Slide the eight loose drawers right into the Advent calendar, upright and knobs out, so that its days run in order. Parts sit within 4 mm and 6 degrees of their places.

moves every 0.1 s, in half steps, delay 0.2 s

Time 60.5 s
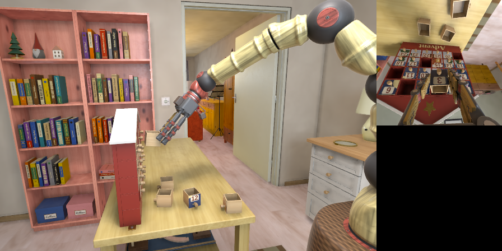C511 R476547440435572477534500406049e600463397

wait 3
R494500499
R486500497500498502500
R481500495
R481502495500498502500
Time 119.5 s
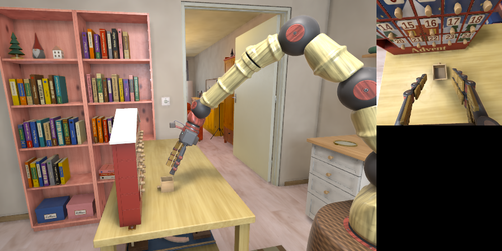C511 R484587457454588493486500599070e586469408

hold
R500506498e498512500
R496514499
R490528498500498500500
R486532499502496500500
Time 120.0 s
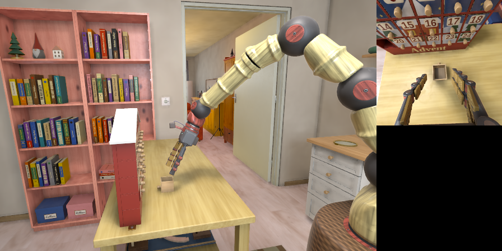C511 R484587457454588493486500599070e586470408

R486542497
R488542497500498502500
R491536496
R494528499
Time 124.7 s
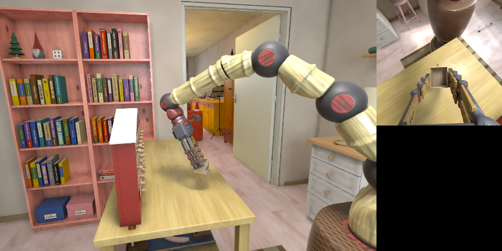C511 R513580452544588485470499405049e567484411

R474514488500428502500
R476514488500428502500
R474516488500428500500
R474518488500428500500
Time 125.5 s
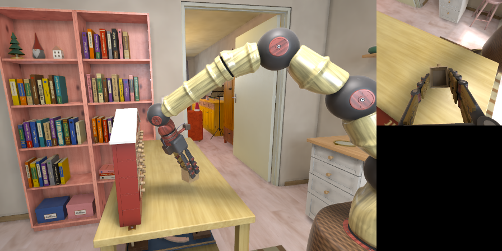C511 R501587447534588533570499429049e566479394

R477546486500460502500
R486548490500478502500
R495540497500490500500
R500526498
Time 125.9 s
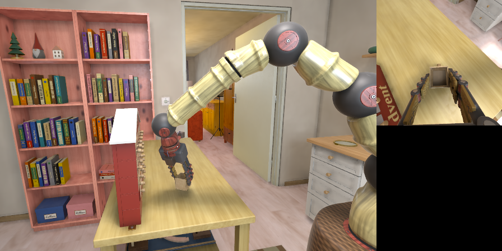C511 R494595444518588544593500463049e567478390

R502512499
hold
hold
hold
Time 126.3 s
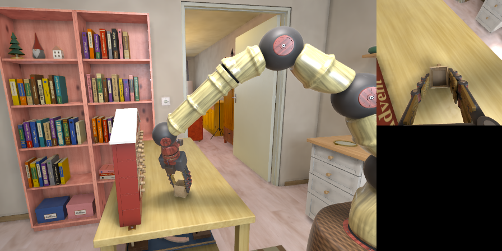C511 R493601443516588544595499467049e565480390

R500500498500500500521
hold
R502500499
hold
hold
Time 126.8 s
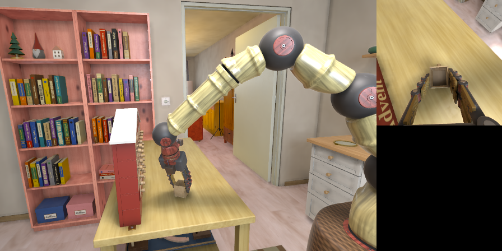C511 R493601443516588544595499467049e565480390

hold
hold
hold
hold
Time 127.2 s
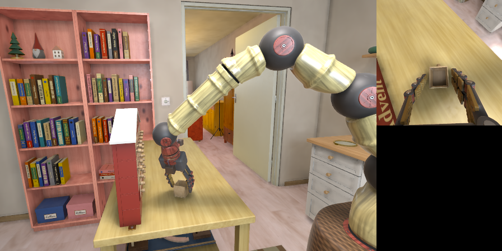C511 R493601443516588544594499467070e565480390

R503500503495500503500
R506502508489500503500
R507504512475502508500
R507506512462502513500
R507504512455500516500
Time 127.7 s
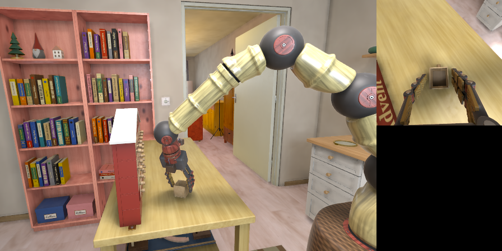C511 R494601444515590541594499467070e566480391

R508504510453500515500
R506502508453500517500
R506502508453500517500
R506504508453502517500
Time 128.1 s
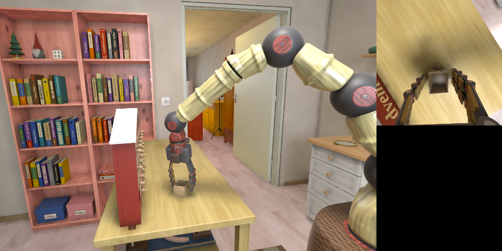C511 R495602447505599512594499467070e571478401

R506504508451502517500
R506504510451500517500
R506504510453500517500
R506502508459500515500
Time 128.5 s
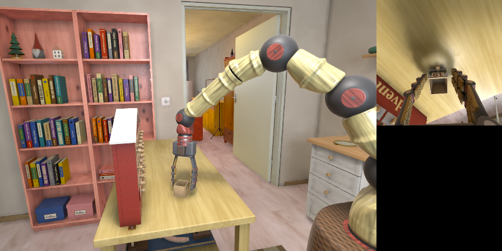C511 R496603449493597477594499466070e574481414

R506500508466500512500
R504502507479500509500
R505502505488500505500
hold
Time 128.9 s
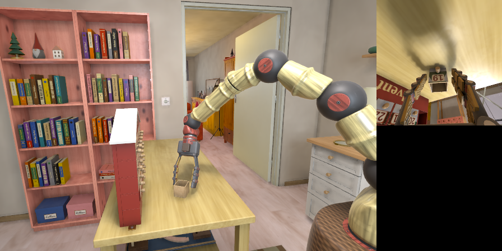C511 R496603452483585450594499467070e574489426

R504500501
hold
R502502499
hold
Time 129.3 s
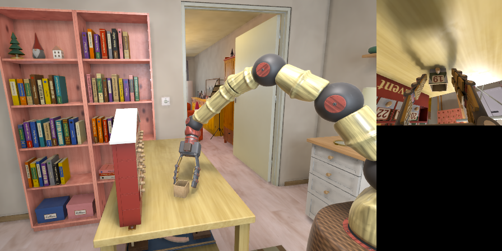C511 R497603453481582446594500467070e574491429

hold
R502500499500500500472
hold
hold
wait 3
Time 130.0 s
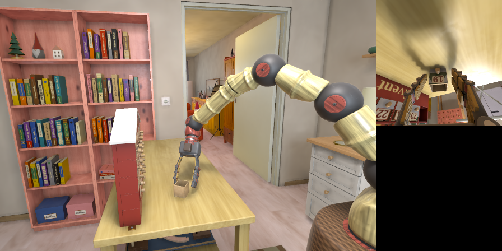C511 R497603453481582446594500467067e574491429

hold
hold
hold
hold
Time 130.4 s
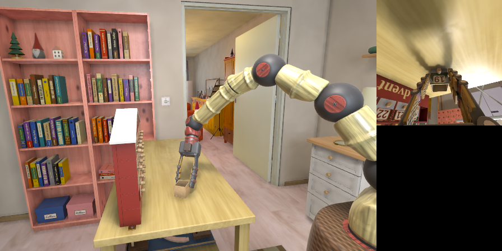C511 R497603453481582446594500467049e574491429

R500492498500500500504
R501480496
R497464481500508502500
R491452454498520501500
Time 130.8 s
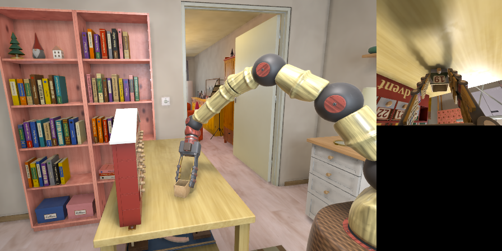C511 R497602453481582446594500467049e574491429

R486450433495536503500
R482462423493552504500
R480476421490562508500
R480482423491564510500
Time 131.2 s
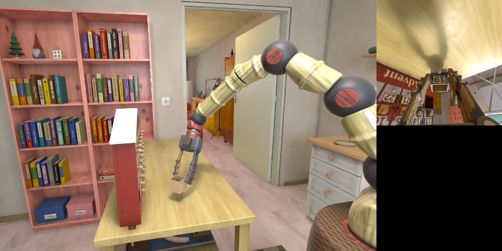C511 R494592442469580449586500449049e579482421

R480484423493564511500
R478486422494564509500e542452420
R477490426494552507500e529466433
R474496436497532505500e512482451
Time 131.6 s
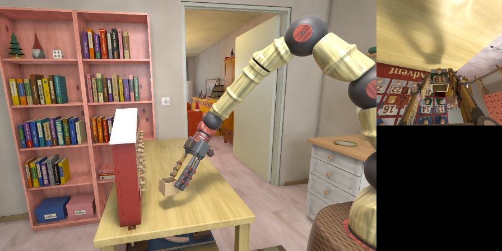C511 R489588426443574465553501415049e590470406

R473502452500516502500e497496470
R476506471e489502487
R483506486e488504499
R493506496e491504504
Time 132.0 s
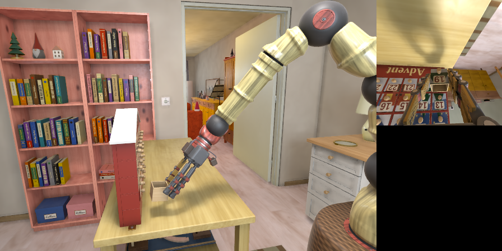C511 R482587414435572477533500406049e593465394

R499502498e495502503
R500500498500500502500e498500501
hold
hold
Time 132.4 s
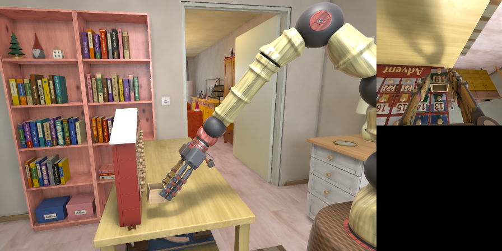C511 R480588413435572477533500406049e592466394

hold
hold
R495502497
R487504495500498500500
R481506493500498502500
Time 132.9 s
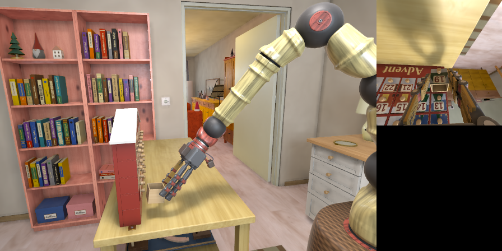C511 R480588413435572477533500406049e591466394

R479506493
R485504494
R490502500
R493504504
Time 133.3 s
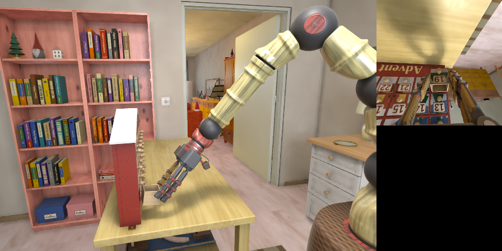C511 R476589412434572476534500406049e588468395

R497508505
R498506501501504496500
R495498497502510490500
R488492491505514489500
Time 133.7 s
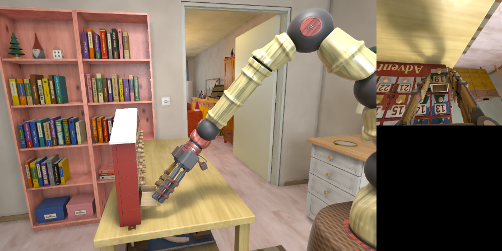C511 R474590412435571475535499406049e586469396

R480490489505516489500
R474490488505514489500
R474490489503512488500
R477490492502510492500
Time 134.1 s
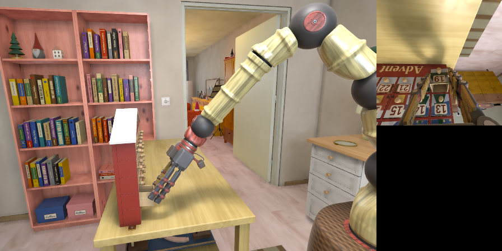C511 R471589410439578483526499403049e585467392

R483492494501508496500
R490494498
R496496499
hold
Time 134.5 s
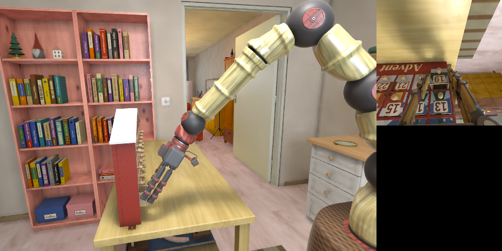C511 R467588408444582488520499402049e582466390

hold
R502498500500500502521
hold
hold
hold
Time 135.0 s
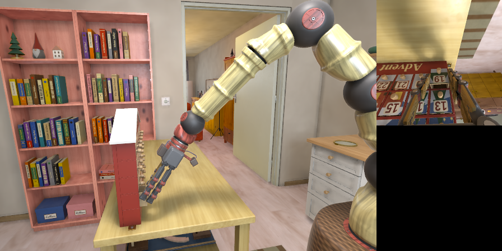C511 R466588408443582488520499402049e582466390

hold
hold
hold
hold
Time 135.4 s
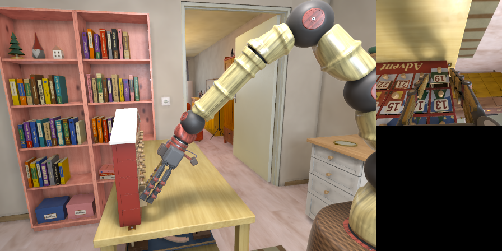C511 R466588408443581488520499402063e582466390

R508500500
R516502500
R532502504
R547502509500502500500
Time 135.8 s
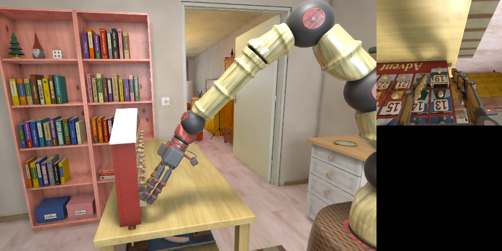C511 R467588408443581488520499402070e583466390

R539500524
R517498541502502500500
R486500540
R464502520
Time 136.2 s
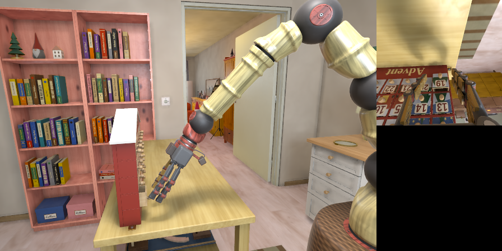C511 R474587411443581488519499402070e587464390

R456500502
R465498493
R475498492
R485500494
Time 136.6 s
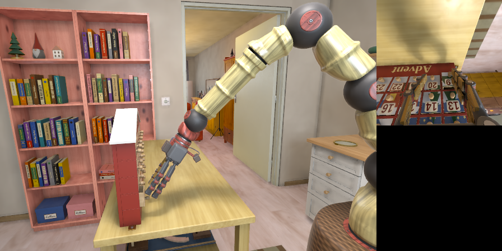C511 R468587417443581489519500402070e583467393

R493500496
hold
hold
R506498499500504502540
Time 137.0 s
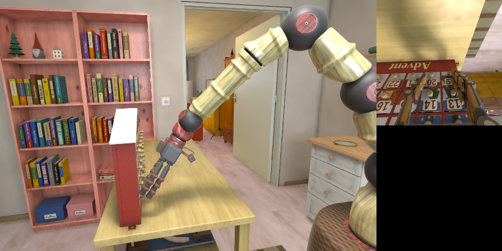C511 R464587416443582489519500402070e581468393

R522494503500504502540
R546482507500502500540
R567468510500500500540
R575452512500500500540
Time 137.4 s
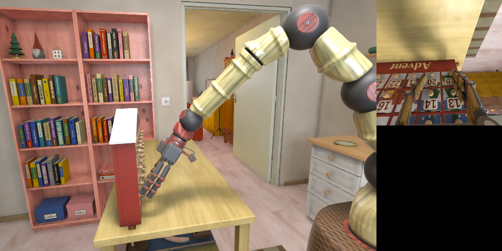C511 R466587416443581489518500402070e582467392

R573446512500500500540
R562448509500500500540
R550456508500500500533
R533470506500500498500
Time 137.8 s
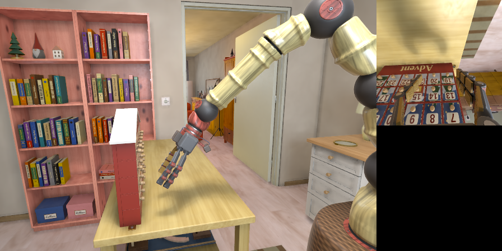C511 R480577419442581489518500402099e596460390

R522482503
hold
hold
hold
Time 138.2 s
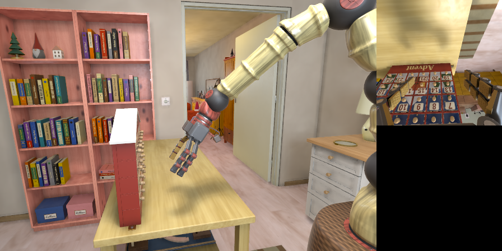C511 R488570420442581490518500402132e604456387

R502500499
hold
hold
hold
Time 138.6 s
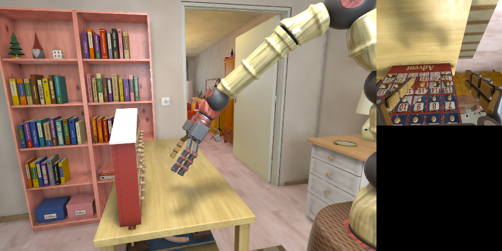C511 R488570420443581489518500402132e604456387

hold
hold
hold
hold
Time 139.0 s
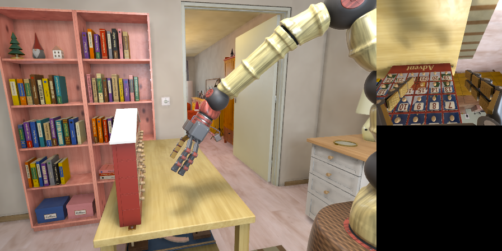C511 R488570420443581489518500402132e604456387

hold
hold
hold
hold
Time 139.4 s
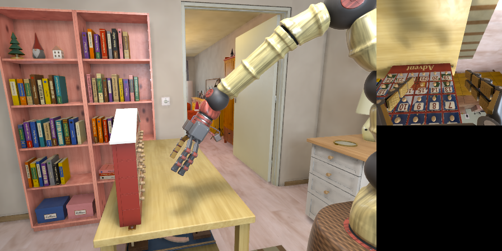C511 R488570420443581489518500402132e604456387

done
